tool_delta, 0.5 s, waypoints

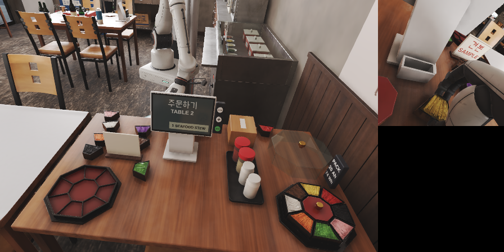R -43 684 942, 1 100 0, -54 1 -84, 51, tips 21 29 176, 34 101 178, 9 101 178, -14 57 84, -30 57 76. Base. Camera 719, 3 60 80, 100 -5 0

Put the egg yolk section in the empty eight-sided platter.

R499502458500501500486t501518497i499490498m500490497r499503496l500502496
